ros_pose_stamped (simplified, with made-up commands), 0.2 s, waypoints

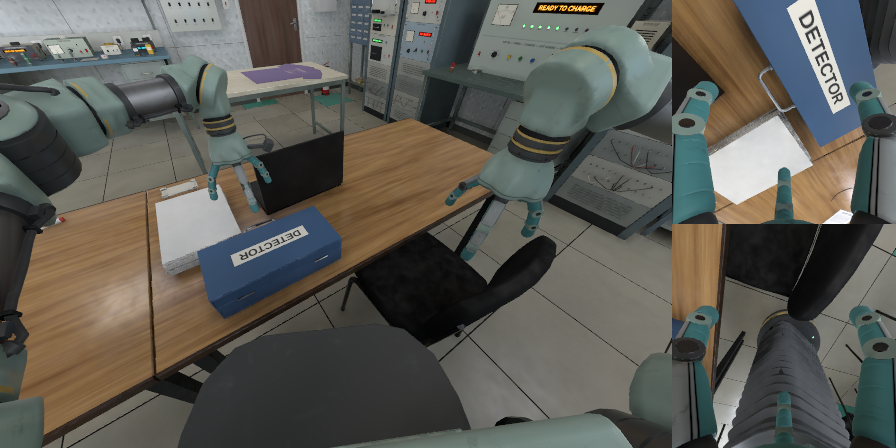R 372 -313 999, 0 0 -100, -96 -26 0, 142, tips 0 -82 146, 71 41 147, -71 41 147. L 589 172 951, -13 -6 -99, -89 -43 14, 142, tips 0 82 147, 71 -41 146, -71 -41 146. Base. Head -6 45. Camera 107 -10 1302, 70 -7 -71, -10 -99 0
right_pose: {position: {x: 0.3715, y: -0.3130, z: 0.9988}, orientation: {x: -0.795, y: 0.607, z: 0.000, w: 0.000}}
right_gripper: {position: 0.1421}
right_thumb: {thumb_x: 0.0000, thumb_y: -0.0818, thumb_z: 0.1465}
right_index: {index_x: 0.0708, index_y: 0.0409, index_z: 0.1466}
right_middle: {middle_x: -0.0708, middle_y: 0.0409, middle_z: 0.1465}
left_pose: {position: {x: 0.5887, y: 0.1723, z: 0.9512}, orientation: {x: 0.846, y: -0.528, z: -0.037, w: 0.060}}
left_gripper: {position: 0.1421}
left_thumb: {thumb_x: 0.0000, thumb_y: 0.0818, thumb_z: 0.1466}
left_index: {index_x: 0.0712, index_y: -0.0410, index_z: 0.1464}
left_middle: {middle_x: -0.0714, middle_y: -0.0408, middle_z: 0.1462}
base: {forward: 0.0000, left: 0.0000, turn_left: 0.000}
head: {pan: -0.105, tilt: 0.784}

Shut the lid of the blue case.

finished: true
